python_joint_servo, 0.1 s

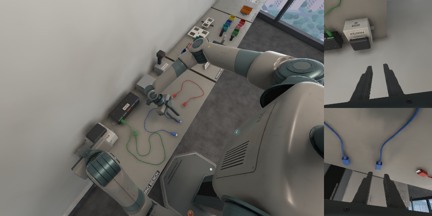R joints 63 29 -106 88 97 -89 -134, 377 -206 56, -65 -17 -74, 25 -97 0, 30. L joints 17 9 -4 137 6 -108 10, 588 252 310, 70 0 -71, -1 100 0, 30. Torso joints 873. Base. Camera 265 214 935, 23 -42 -88, -83 -55 4
right.servo_j([1.093, 0.513, -1.852, 1.539, 1.696, -1.561, -2.340])
right.gripper.move(0.030)
left.servo_j([0.296, 0.156, -0.070, 2.394, 0.106, -1.892, 0.175])
left.gripper.move(0.030)
torso.move(0.873)
base.move(0.000, 0.000, 0.000)

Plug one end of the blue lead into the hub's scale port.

right.servo_j([1.090, 0.513, -1.853, 1.539, 1.692, -1.557, -2.339])
